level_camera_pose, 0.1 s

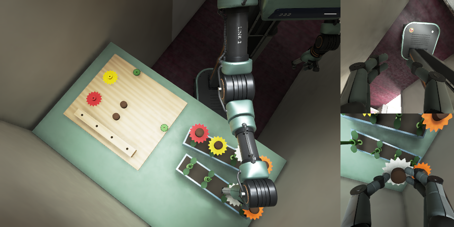R 237 896 -52, 2 100 -7, 98 -3 -19, 32, tips 0 -24 144, 12 24 146, -12 26 147. L 674 1156 554, 3 100 0, -100 3 -4, 39, tips 0 29 145, 12 -28 147, -12 -28 147. Base. Camera 1168, 1 97 25, 100 -1 0
R559724237502600493598497481032t500500500i500500500m500500500 L668789388503600500400503496039t500500500i500500500m500500500 B500500500

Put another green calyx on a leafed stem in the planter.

R559723237502600493598497481049t500491501i500509500m500507500 L668789389503600500400503496040t500501501
